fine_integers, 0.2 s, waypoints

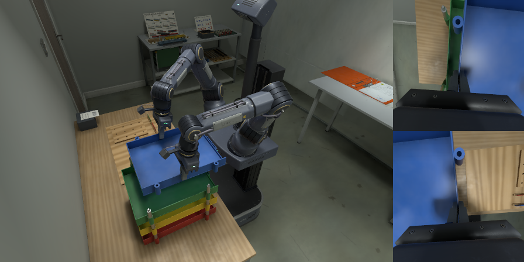R 489 76 307, 14 0 -99, -1 -100 0, 3. L 489 329 306, 15 0 -99, 0 -100 0, 3. Base. Camera 679 821 977, -34 -68 -65, -90 44 0
48913,7570,30671,31322,-82,2139,285,48910,32871,30570,31319,-70,2344,285,0,0,0

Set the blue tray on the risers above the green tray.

50092,8470,30714,31327,-78,2237,0,50053,33765,30598,31377,-26,2256,0,-5,22,1
